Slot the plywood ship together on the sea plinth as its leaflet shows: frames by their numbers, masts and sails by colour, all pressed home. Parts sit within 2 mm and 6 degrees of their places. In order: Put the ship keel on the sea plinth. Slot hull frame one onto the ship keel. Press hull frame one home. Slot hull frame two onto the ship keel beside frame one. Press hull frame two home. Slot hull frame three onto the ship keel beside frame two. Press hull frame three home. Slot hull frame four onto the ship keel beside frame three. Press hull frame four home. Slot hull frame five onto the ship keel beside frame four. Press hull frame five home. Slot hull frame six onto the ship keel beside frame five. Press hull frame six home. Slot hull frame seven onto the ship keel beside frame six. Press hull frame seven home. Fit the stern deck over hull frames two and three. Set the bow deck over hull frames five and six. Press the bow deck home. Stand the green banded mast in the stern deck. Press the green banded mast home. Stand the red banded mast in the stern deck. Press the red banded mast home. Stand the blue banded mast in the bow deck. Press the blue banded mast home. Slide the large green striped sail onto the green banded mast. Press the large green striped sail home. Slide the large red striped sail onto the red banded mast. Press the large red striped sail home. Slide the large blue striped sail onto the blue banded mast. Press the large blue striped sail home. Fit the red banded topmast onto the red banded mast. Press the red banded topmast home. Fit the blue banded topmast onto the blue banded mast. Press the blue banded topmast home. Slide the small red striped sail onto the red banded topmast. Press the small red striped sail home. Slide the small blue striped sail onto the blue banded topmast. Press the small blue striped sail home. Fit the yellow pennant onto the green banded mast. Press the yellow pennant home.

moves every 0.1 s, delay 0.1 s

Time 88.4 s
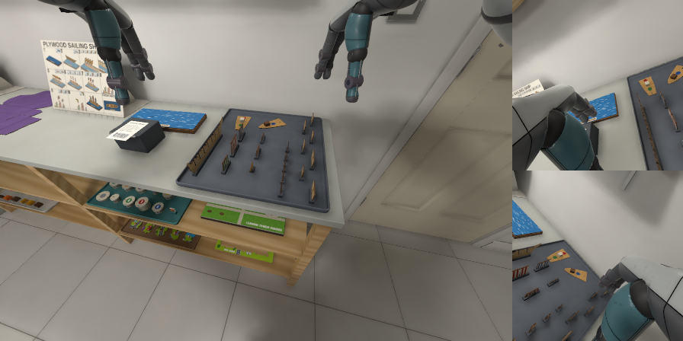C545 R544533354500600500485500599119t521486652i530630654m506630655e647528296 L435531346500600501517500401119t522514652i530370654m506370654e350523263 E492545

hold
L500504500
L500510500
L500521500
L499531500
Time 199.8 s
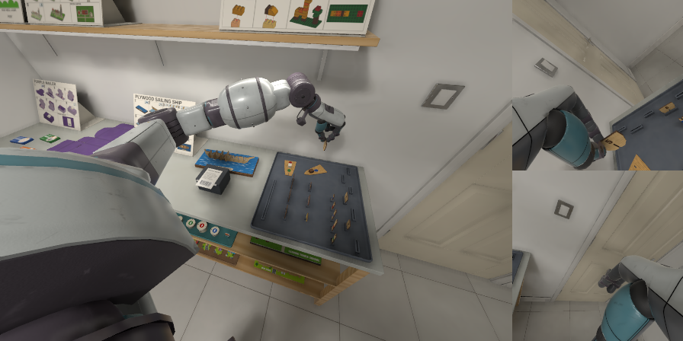C544 R640538275500600500573500568119t521486652i530630654m506630655e645542162 L564597401517594529401515508000t521451653i525432655m509445582e420571370 E548544

L443499505499499500500
L443500506
L443500507
L443500507499500501500
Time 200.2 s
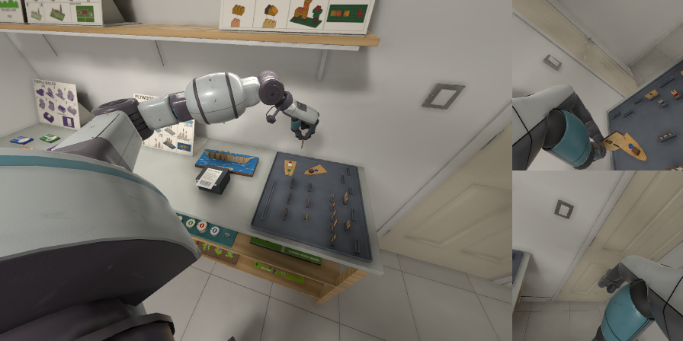C544 R640537275500600500573500568119t521486652i530630654m506630655e645542162 L540597403517594529401515507000t521451653i525432655m509445582e398560363 E548544

L443501507
L443502508
L444504510499499500500
L445507513
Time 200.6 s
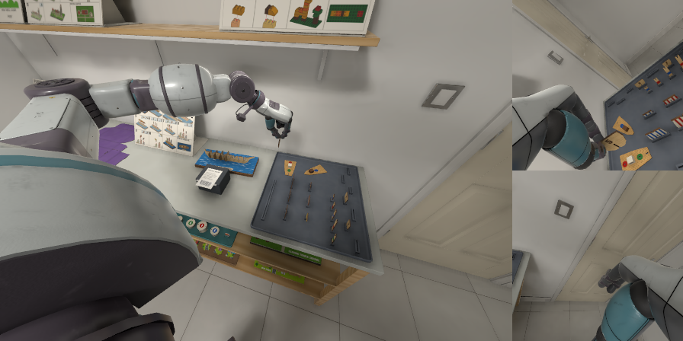C544 R640537275500600500573500568119t521486652i530630654m506630655e645542162 L517597406516594529401515506000t521451653i525432655m509445582e379542352 E548544

L447512516500499500500t502496499i501505499
L449516520i501504499e479474479
L452521523t501497500m500500502e485484484
L455524526i500503499
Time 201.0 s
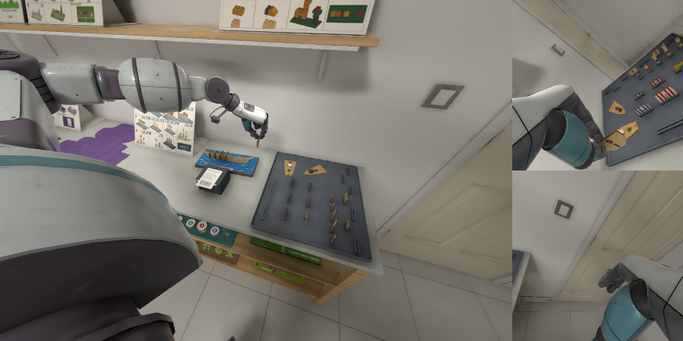C544 R640538276500600500573500568119t521486652i530630654m506630655e645542162 L496603413517594529401516506000t522452653i525432655m509445582e370530343 E548544

L457529527500499501500t501496499m500500503
L460529528500499501500
L461530528
L463531527500499501500
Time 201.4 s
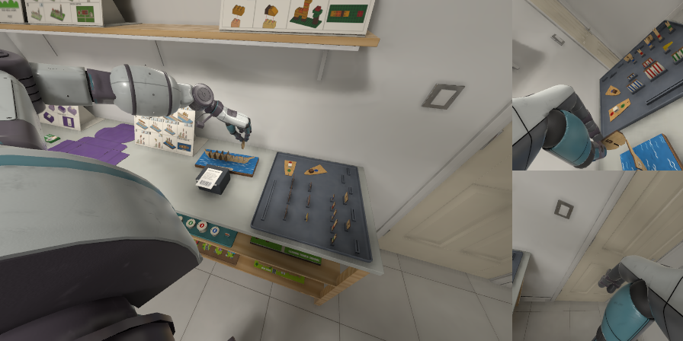C544 R640538276500600500573500568119t521486652i530630654m506630655e645542162 L479615424516595528401515505000t522451653i525432655m509445585e368530341 E548544

L468532524
L474531520
L484526512
L492520505
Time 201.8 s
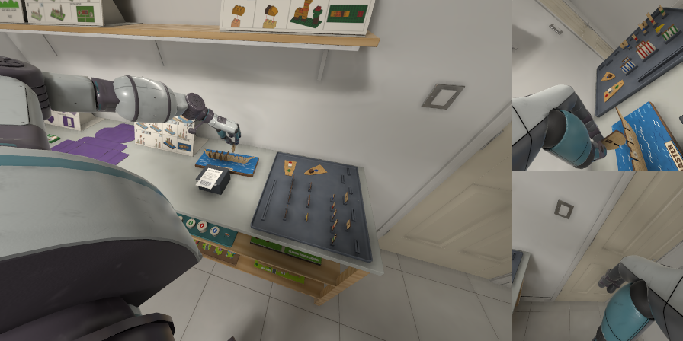C544 R640538276500600500573500568119t521486652i530630654m506630655e645542162 L468627432516595528401515504000t522451653i525432655m509445585e369534343 E548544

L497511501
hold
hold
hold
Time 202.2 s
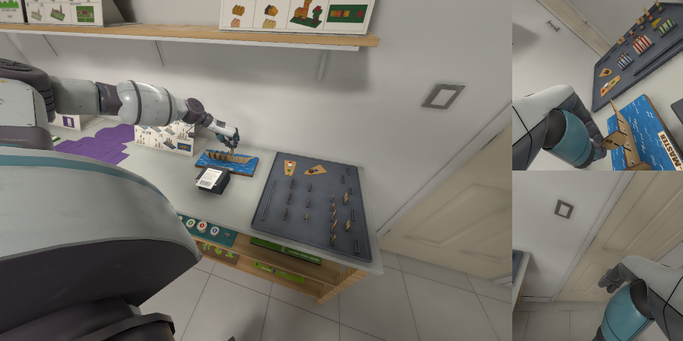C544 R640538276500600500573500568119t521486652i530630654m506630655e645542162 L467630432515595529401515504000t522451653i525432655m509445585e369534343 E548544

L500501500500502501500
L500501500500503502500
L499502500499504502500
L499502500499504502500
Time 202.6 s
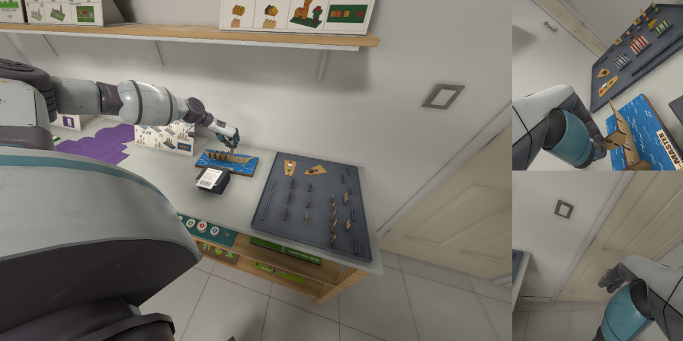C544 R640538276500600500573500568119t521486652i530630654m506630655e645542162 L467631432514595528401513508000t522451653i525432655m509445585e370535344 E548544

L499502500499503502500
L500502500499502501500
L500502500
L501502500
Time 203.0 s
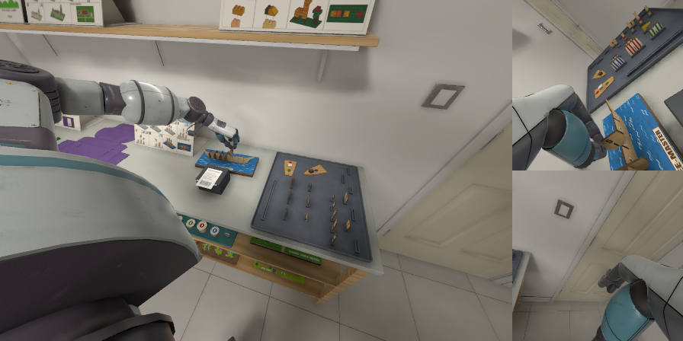C544 R640538276500600500573500568119t521486652i530630654m506630655e645542162 L467631432514596526401511511000t522451653i525432655m509445585e371536345 E548544

L501502501
L501503501
L500503500
L499504500
